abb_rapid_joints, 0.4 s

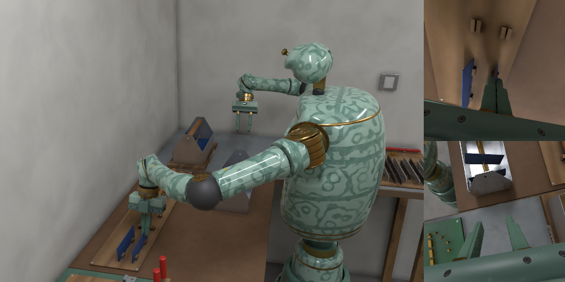R joints 79 76 -67 109 147 -104 -34, 403 -314 191, -9 47 -88, 99 17 -1, 38. L joints 78 50 -82 87 102 -109 -7, 523 353 44, 2 22 -98, -99 -16 -5, 0. Torso joints 337. Base. Camera -59 1295 786, 33 -87 -37, -93 -36 1
T_ROB_R: MoveAbsJ [79.4,76.2,-67.2,109.2,147.0,-104.0,-34.3], vmax, fine, tool0;
T_ROB_R: g_MoveTo 38.4;
T_ROB_L: MoveAbsJ [77.6,49.6,-82.1,87.4,102.4,-108.8,-6.8], vmax, fine, tool0;
T_ROB_L: g_MoveTo 0.1;
Set_torso [337.3];
Set_base [0.0,0.0,0.0];

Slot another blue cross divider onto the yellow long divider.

T_ROB_R: MoveAbsJ [79.4,76.2,-67.2,109.1,147.0,-104.0,-34.3], vmax, fine, tool0;
T_ROB_L: MoveAbsJ [84.2,49.3,-83.1,90.6,111.2,-117.0,1.7], vmax, fine, tool0;
T_ROB_L: g_MoveTo 0.0;
Set_base [0.1,-0.1,0.0];
